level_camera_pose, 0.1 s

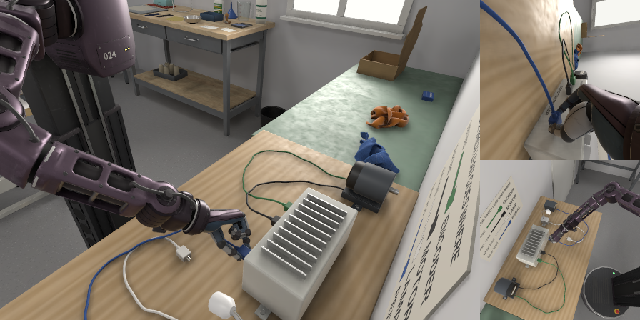R 19 483 350, 55 73 -41, 61 -1 79, 9, tips 13 24 104, 13 52 105, 6 38 53, -9 35 47, -18 36 43. Camera 537, 2 59 80, 100 -3 0
R505621338555573459561499579009t500500500i500500500m500500500r500500500l500500500

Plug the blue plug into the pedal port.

R506621337555573459558502581000t504529487i506471485
